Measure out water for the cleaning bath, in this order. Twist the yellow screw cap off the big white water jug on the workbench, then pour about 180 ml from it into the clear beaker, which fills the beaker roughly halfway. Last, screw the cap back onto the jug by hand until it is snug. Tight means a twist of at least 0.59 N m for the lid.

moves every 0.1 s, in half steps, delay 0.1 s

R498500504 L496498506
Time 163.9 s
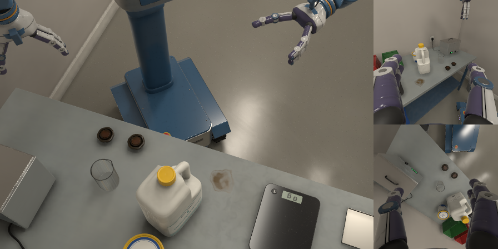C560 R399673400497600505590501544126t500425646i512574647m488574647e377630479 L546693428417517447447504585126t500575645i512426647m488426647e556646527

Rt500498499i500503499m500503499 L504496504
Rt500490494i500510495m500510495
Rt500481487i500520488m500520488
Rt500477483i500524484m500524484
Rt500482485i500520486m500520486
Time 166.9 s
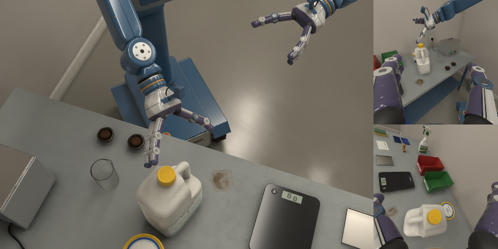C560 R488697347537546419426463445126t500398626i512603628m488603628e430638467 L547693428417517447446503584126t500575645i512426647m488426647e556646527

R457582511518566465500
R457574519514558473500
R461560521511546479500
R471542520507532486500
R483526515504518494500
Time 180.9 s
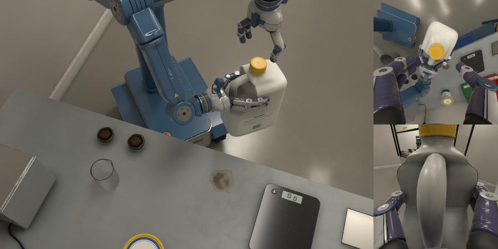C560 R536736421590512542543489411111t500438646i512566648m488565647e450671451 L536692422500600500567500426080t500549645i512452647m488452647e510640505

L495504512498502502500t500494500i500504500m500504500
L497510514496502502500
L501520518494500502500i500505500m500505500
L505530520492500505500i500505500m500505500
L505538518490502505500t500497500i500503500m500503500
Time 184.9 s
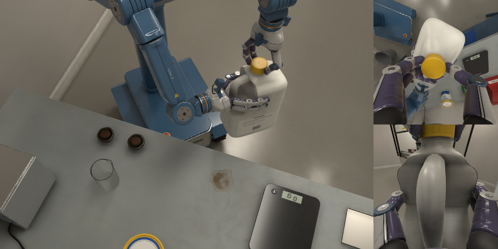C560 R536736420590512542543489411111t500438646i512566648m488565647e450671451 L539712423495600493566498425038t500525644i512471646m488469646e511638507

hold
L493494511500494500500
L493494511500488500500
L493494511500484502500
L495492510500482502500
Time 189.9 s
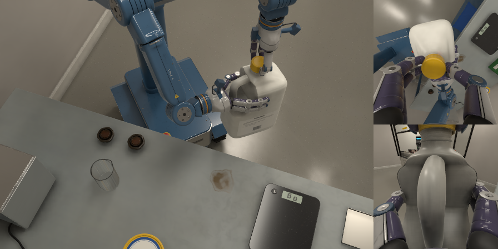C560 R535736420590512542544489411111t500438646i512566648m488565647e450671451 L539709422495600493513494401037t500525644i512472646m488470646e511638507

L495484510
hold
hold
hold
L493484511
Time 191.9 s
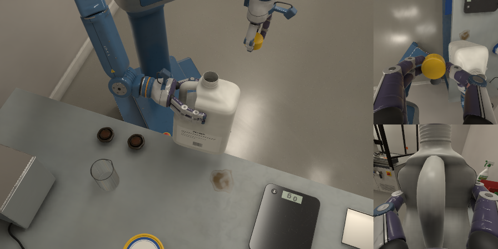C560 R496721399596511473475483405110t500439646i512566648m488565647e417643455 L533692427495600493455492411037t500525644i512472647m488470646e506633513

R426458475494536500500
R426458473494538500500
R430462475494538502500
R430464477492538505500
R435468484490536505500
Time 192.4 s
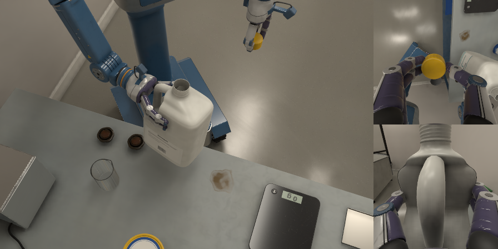C560 R476714389578511439442479421110t500439646i512566648m488565647e400637460 L533692427495600493456492411037t500525644i512472647m488470646e506633513

R437472490490536507500
R444476496489536509500
R446480502487536511500
R448484505487536513500
R450484505489534515500
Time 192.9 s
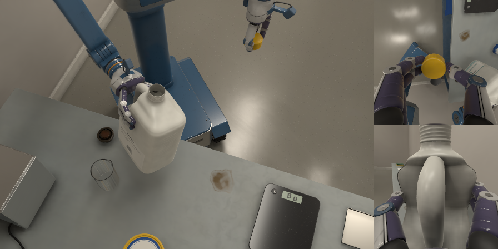C560 R462712386556511418423470443111t500438646i512566648m488565647e399633465 L533692427495600493456492411037t500525644i512472647m488470646e506633513

R452484505489534515500
R452484505489536515500
R452484505489536517500
R454482505491536519500
R454484505493536518500
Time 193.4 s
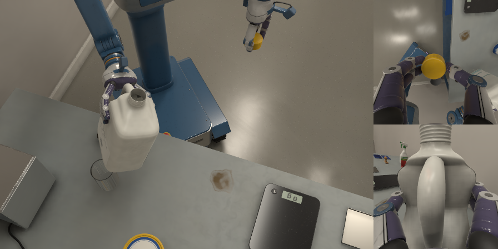C560 R448712384526511404413459472110t500438646i512565648m488564647e415630473 L533692427495600493456492411037t500525644i512472647m488470646e506633513

R454484505493534518500
R454484505493534518500
R454486505495536520500
R458486505497534520500
R458484505497534522500i500470503m500469501
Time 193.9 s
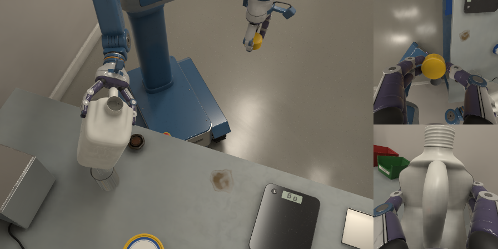C560 R434712383493511401414448501111t500436645i512564648m488562648e429631479 L533692427495600493456492411037t500525644i512472647m488470646e506633513

R460484505499534522500 Lt500467485i500530489
R458488505501534522500
R462498506504532524500
R465508510504530526500
R469518514506526528500 L499496510
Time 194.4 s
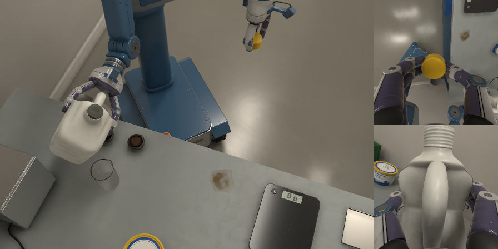C560 R421715383459510409428435525111t500435645i512564648m488561648e436635478 L533691427495600493456492411037t500525645i512472646m488470646e506633513

R471526516510524529500
R471536518514524533500
R471540518514522531500
R471542520516522531500
R473542520516522531500
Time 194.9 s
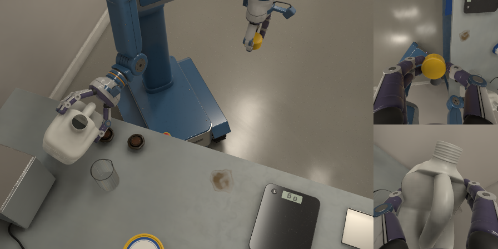C560 R413725385440508421449420530095t500441647i512554650m488550649e440644466 L533691427495600493456492411037t500525645i512472646m488470646e506633513

R473546520518520529500t500540496i500476498m500477498
R469562516522520525500t500522491i500480493m500482494
R478544507515512515500t500473500i500486496m500490498
Rt500478503i500490498m500495500
Rt500492502m500498501
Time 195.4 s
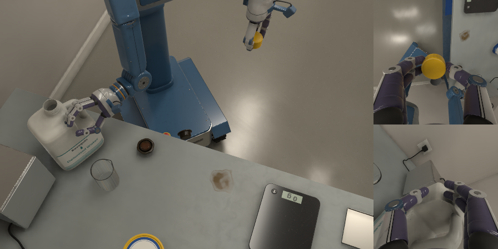C560 R407736387429506430468409525044t500462646i512522646m488523646e441654456 L533691427495600493456492411037t500525645i512472646m488470646e506633513

Rt500505499i500496500m500496500
R498496506t500505500i500496500m500495500 L497498508
R496498504500500500500t500505500i500496500m500495500
Ri500496500m500495500
Rt500505500i500496500m500495500
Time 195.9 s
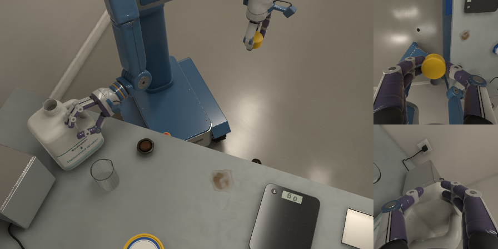C560 R407735388429506430468409525032t500469645i512517646m488520647e441654457 L533691427495600493456492411037t500525645i512472646m488470646e506633513

Rt500505500i500496500m500494500
Rt500505500i500496500m500493499
Rt500505500i500495500m500493499
Rt500505500i500495500m500492499
Rt500505500i500495500
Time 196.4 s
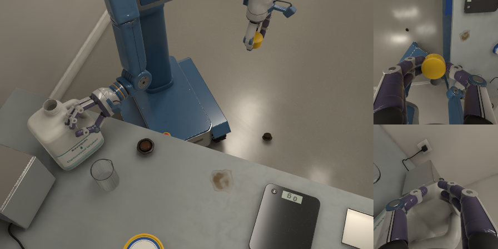C560 R407735388429505430468409525021t500476645i512510647m488517648e441654457 L533691427495600493456492411037t500525645i512472646m488470646e506633513

Rt500505500i500495500m500492499
Rt500505500i500495500m500491498
Rt500505500m500490498
Rt500505500m500490498
Rt500505500m500490498
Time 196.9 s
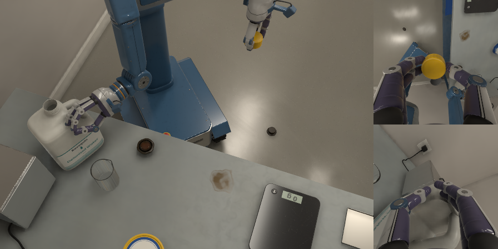C560 R407735388429505430468409525009t500484645i512504647m488515649e441654457 L533691427495600493456492411037t500525645i512472646m488470646e506633513

Rt500505500m500489498
R498502502t500497500i500512500m500502497
R500500500t500484500i500524500m500516496 L496498504500504500500
R504496500t500472500i500529500m500529495 L496498504500508500500
R512486499498500496500t500465500i500535501m500542496 L496498506498514498500
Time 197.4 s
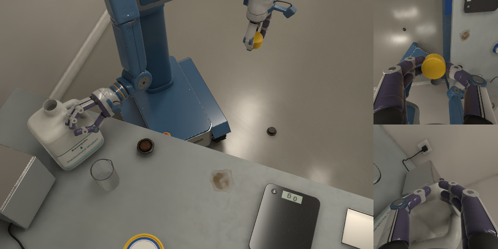C560 R407735387429506430468409525036t500473646i512523647m488527646e441653457 L533691427495600493453492412037t500525645i512472646m488470646e507633513

R516476499494502494500t500462500i500541500m500539499 L497498508498520498500
R514466499489502489500t500462498i500542498m500536500 L497498508498526498500
R510460501485504483500t500465493i500542490m500534493 L496498506498530498500
R504456504482506477500t500471487i500533486m500529488 L496498504500528498500
R501454508478506473500t500481489 L496498504500524498500
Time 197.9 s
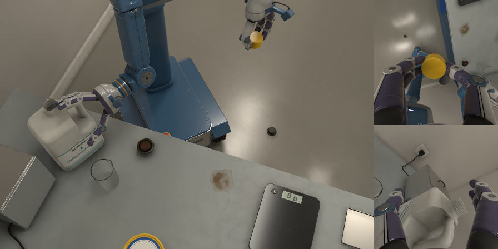C560 R410725387427508432456419538126t500414638i512587639m488587638e443647464 L533691427495600493433492426037t500525645i512472646m488470646e506633513

R497456512476506472500t500489492m500509494 L496500506498518498500
R493462514476508472500t500494496 L496500506498512500500
R485470521476508474500 L496498506
R480478525476506474500t500499500
R478484526476506474500t500501500
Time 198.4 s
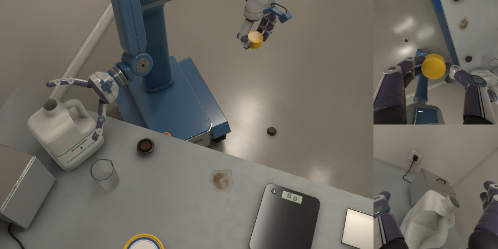C560 R407717391425512435441443557126t500405633i512593634m488593634e440639473 L533691427495600493428491431037t500525645i512472646m488470646e507633513

R474488528478508473500t500501500
R474490532478508473500
R474488532476508472500
R474488532476508472500
R474490530476508474500
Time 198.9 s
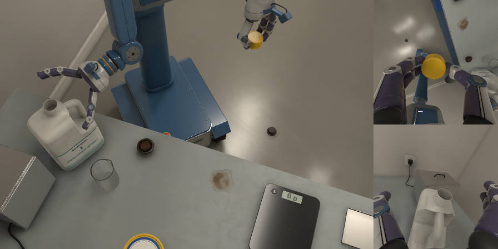C560 R401715398425517436435470569126t500406633i512593634m488593634e434633478 L533691427495600493428491431037t500525645i512472646m488470646e507633513

R476490528478506477500
R478490524483506479500
R485492517489504485500
R491496513491502493500
R497496508496502496500
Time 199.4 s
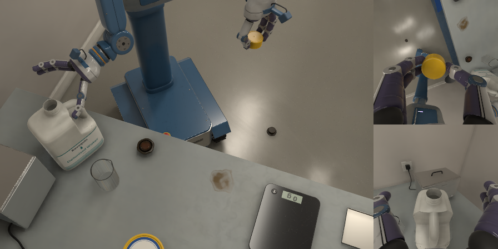C560 R396713403425520437434491575126t500406633i512593634m488593634e427629481 L533691427495600493428491431037t500525645i512472646m488470646e507633513

hold
R500498502500500500500
hold
R498498504
hold
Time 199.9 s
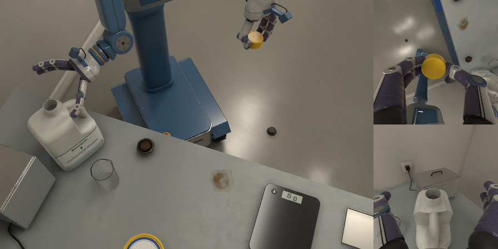C560 R396713403425521437435492575126t500406633i512593634m488593634e427629481 L533691427495600493428491431037t500525645i512472646m488470646e507633513

hold
L498500504
R502500502 L500502502
R504502500 L500502502
R502500502
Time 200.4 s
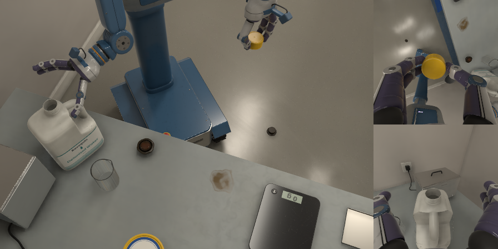C560 R396714403425521437435492575126t500406633i512593634m488593634e428629481 L533692427495600493428491431037t500525645i512472646m488470646e507634513

hold
hold
R500506504t500503502i500497502m500497502
R500518502500498500500t500510507i500490507m500495503
R502536502498494502500t500509507m500495503
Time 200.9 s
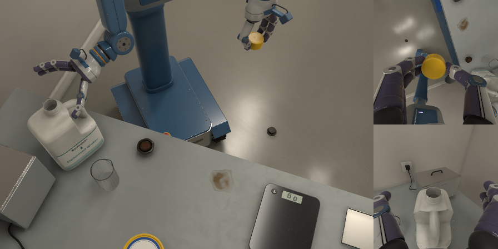C560 R396716403425521437434492575126t500409635i512590636m488590636e429631479 L533692427495600493428491431037t500525645i512472646m488470646e507634513

R502552502498494502500t500503502i500494504m500495503
R502566502498492502500t500503502i500497502m500497503
R502572502498492502500m500497502
R500576502t500502502m500497503
R498574500498498502500t500501500i500497501m500498501
